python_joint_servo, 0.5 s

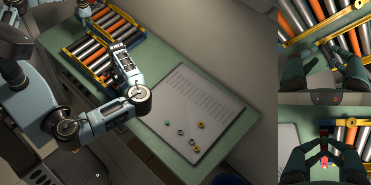R joints 87 19 -97 90 88 -82 -21, 464 -21 111, 0 0 -100, -3 100 0, 15, tips 19 -16 131, 19 15 131, -19 7 127, -19 -6 127. L joints 100 50 -109 72 -81 81 -96, 562 347 155, 0 0 -100, -45 -89 0, 34, tips 19 25 131, 19 -25 131, -19 -24 131, -19 24 131. Torso joints 726. Base. Camera -17 -666 1264, 37 38 -85, 72 -69 0
right.servo_j([1.525, 0.332, -1.700, 1.570, 1.529, -1.423, -0.359])
right.gripper.move(0.015)
right.move_thumb(0.019, -0.016, 0.131)
right.move_index(0.019, 0.015, 0.131)
right.move_middle(-0.019, 0.007, 0.127)
right.move_ring(-0.019, -0.006, 0.127)
left.servo_j([1.743, 0.865, -1.900, 1.262, -1.407, 1.416, -1.668])
left.gripper.move(0.034)
left.move_thumb(0.019, 0.025, 0.131)
left.move_index(0.019, -0.025, 0.131)
left.move_middle(-0.019, -0.024, 0.131)
left.move_ring(-0.019, 0.024, 0.131)
torso.move(0.726)
base.move(0.000, 0.000, 0.000)

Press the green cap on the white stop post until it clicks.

right.servo_j([1.552, 0.340, -1.694, 1.579, 1.554, -1.439, -0.361])
right.gripper.move(0.025)
right.move_thumb(0.019, -0.020, 0.131)
right.move_index(0.019, 0.021, 0.131)
right.move_middle(-0.019, 0.015, 0.128)
right.move_ring(-0.019, -0.015, 0.128)
left.servo_j([1.753, 0.709, -1.906, 1.349, -1.389, 1.392, -0.293])
left.move_middle(-0.019, -0.025, 0.131)
left.move_ring(-0.019, 0.025, 0.131)
